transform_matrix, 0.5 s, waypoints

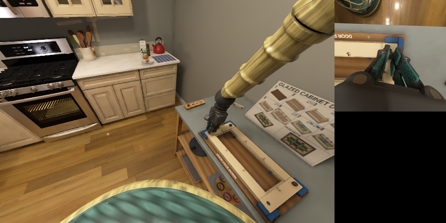R 616 -93 82, 0 0 -100, 90 45 0, 13. Base. Camera 129 26 618, 69 23 -68, 32 -95 0
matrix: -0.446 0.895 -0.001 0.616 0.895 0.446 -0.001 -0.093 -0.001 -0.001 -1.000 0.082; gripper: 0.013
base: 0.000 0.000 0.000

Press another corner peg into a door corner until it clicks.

matrix: -0.445 0.895 -0.001 0.615 0.895 0.445 -0.003 -0.094 -0.003 -0.002 -1.000 0.074; gripper: 0.000
